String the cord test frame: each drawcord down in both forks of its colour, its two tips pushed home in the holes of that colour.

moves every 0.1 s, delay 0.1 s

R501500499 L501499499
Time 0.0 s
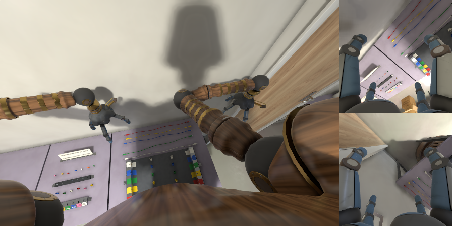C558 R620680368500600500402500479195t500390679i609500679m500609679r391500679e519620345 L405671334500600500598500521195t500610679i610500679m500390679r390500679e334561269

L502499499500502500500
L503500498500505500500
R501500498 L505501497500509500500
L507502497500513500500
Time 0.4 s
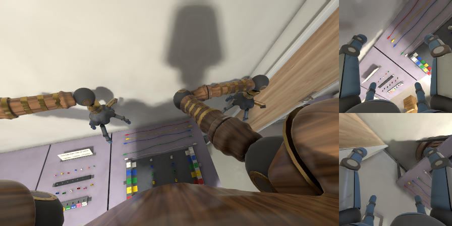C558 R620680367500600500402500479195t500390679i609500679m500609679r391500679e519620345 L406671334500600500599500516195t500610679i610500679m500390679r390500679e335560269

R501499498 L508502496500515500500
R502499498 L509502496500516500500
L509502496500517500500
R501500498 L509502496500517500500
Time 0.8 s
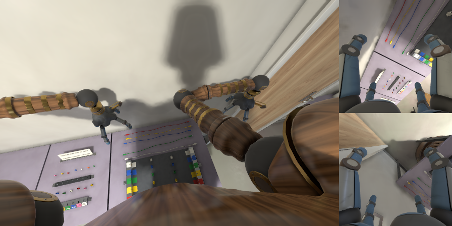C558 R620680367500600500402500479195t500390679i609500679m500609679r391500679e519620345 L409673333500600500600500493195t500610679i610500679m500390679r390500679e335559272

R501500497 L509502496501517500500
R501499497 L509503496500517500500
L508503495500516500500
L507502496500515500500
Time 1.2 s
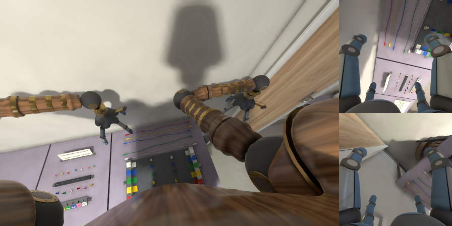C558 R620680366500600500402500479195t500390679i609500679m500609679r391500679e519620345 L413674331500600500594500467195t500610679i610500679m500390679r390500679e337558275

R501500498 L506501497500512500500
L505500498500508500500
L504500498500504500500
hold
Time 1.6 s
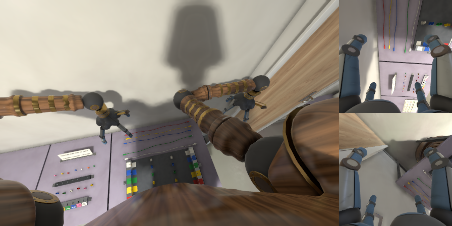C558 R620680366500600500402500479195t500390679i609500679m500609679r391500679e519620345 L415675331500600500588500452195t500610679i610500679m500390679r390500679e338557277

hold
R501499499 L501499499500500500500
hold
hold
R502499498
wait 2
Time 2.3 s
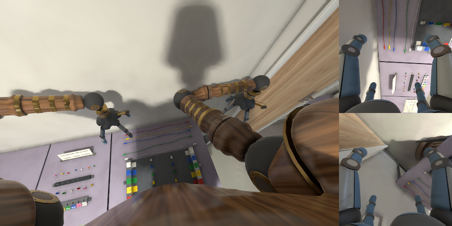C558 R620679366500600500402500479195t500390679i609500679m500609679r391500679e519620345 L415675331500600500587500451195t500610679i610500679m500390679r390500679e338557278

hold
Li503500499r497500499
Li513500495r487500495
Li523500489r477500489
Li529500483r471500483
Li523500484r477500484
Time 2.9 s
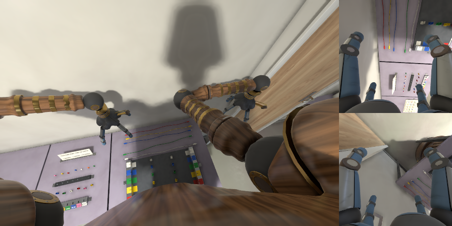C558 R620679366500600500402500479195t500390679i609500679m500609679r391500679e519620345 L415675331500600500587500451195t500610679i622500674m500390679r378500674e338557278

Li513500490r487500490
Li507500494r494500494
Li503500497r497500497
hold
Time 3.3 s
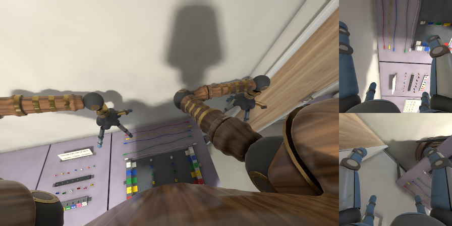C558 R620679366500600500402500479195t500390679i609500679m500609679r391500679e519620345 L415675331500600500587500451195t500610679i646500658m500390679r356500659e338557278

Ri503500499r497500499
Ri513500494r487500494
Ri523500489r477500489
Ri526500486r474500486
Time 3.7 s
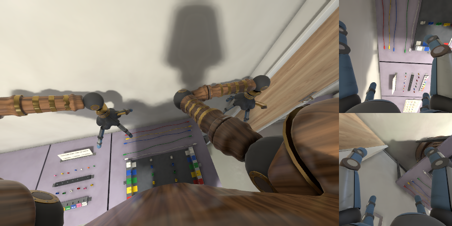C558 R620679366500600500402500479195t500390679i617500676m500609679r383500676e519620345 L415675331500600500587500451195t500610679i646500657m500390679r354500658e338557278

Ri522500486r478500486
Ri515500489r485500489
hold
Ri504500496r496500496
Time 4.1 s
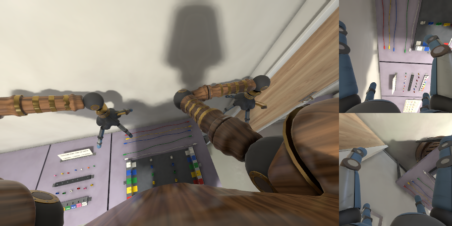C558 R620679366500600500402500479195t500390679i644500660m500609679r356500660e519620345 L415675331500600500587500451195t500610679i646500657m500390679r354500658e338557278

Rt500501500 Lt500499500m500501500
Rt500506500m500494500 L501500498500502500500t500494500m500506500
Rt500511500m500489500 L503500497500505500500t500488500m500512500
R501500498t500511500m500489500 L505501497500509500500t500489500m500512500
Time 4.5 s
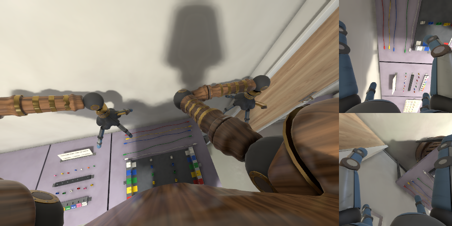C558 R620679366500600500402500479195t500392679i642500662m500608679r358500662e519620345 L415675331500600500587500450195t500608679i646500657m500392679r354500658e338557278

Rt500509500m500489500 L507502497501513500500t500491500m500511500
Rt500506500m500489500 L508502496501515500500t500494500m500511500
R501499498t500505500m500489500 L508502496500516501500t500495500m500511500
Rt500505500m500489500 L508502496500517501500t500495500m500511500
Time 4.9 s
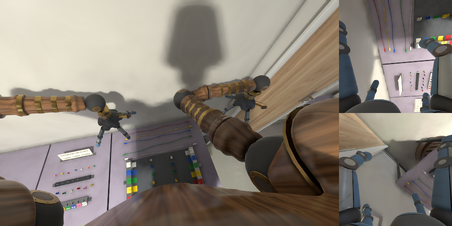C558 R620680366500600500402500479168t500406679i641500662m500593679r359500662e519620345 L417676329500600500576500436167t500594679i646500657m500407679r354500658e339557280

R501500498t500507500m500489500 L508502496500517500500t500493500m500511500
Rt500508500m500489500 L508502496500516500500t500492500m500511500
Rt500508500m500489500 L509503496500516500500t500492500m500512500
R501499498t500508500m500489500 L509503496500517500500t500492500m500512500e505503509
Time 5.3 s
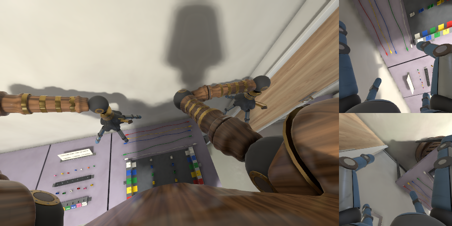C558 R620680365500600500402500479146t500414679i641500662m500579679r359500662e519620345 L420677328500600500557500418145t500586679i646500657m500421679r354500658e341555284

Rt500508500m500489500 L508502496500517500500t500492500m500512500e504500508
R501499498t500508500m500488500 L508502496500516500500t500492500m500512500e505499509
R501500498t500508500m500488500 L507502496500515500500t500492500m500512500
Rt500508500m500488500 L506502496500512500500t500492500m500512500
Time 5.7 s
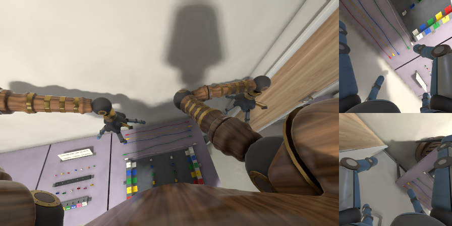C558 R620679365500600500402500479120t500425679i641500662m500564679r359500662e519620345 L424679327500600500532500405118t500575679i646500657m500437679r354500658e344555289

Rt500510500m500487500 L505501497500508500500t500489500m500512500
Rt500512500m500487500 L503500498500504500500t500488500m500513499
R500499498t500512500m500487495 Lt500488500m500513494
Rt500513499m500487489 L501499499500500500500t500487500m500512490
